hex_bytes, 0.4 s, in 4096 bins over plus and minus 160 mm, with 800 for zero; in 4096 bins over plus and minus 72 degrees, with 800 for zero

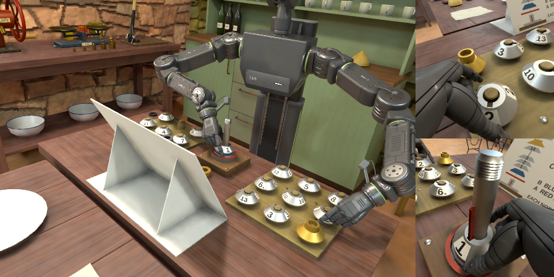R 95 519 978, 52 85 -11, -20 0 -98, 44, tips 13 1 105, 13 79 106, 6 38 53, -9 36 47, -18 35 43. L 382 552 678, -35 85 41, 76 0 65, 59, tips 13 9 103, 13 -88 104, 5 -37 62, -9 -34 56, -18 -33 50. Base. Camera 1346, 3 45 89, 100 -8 0

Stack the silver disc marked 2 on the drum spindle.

7F88038158008008006CE7FF7578027F48A37F780080080080080080080080080081E8098178168027DC9D680076C81380A89880A800800800800800800800800800800800800
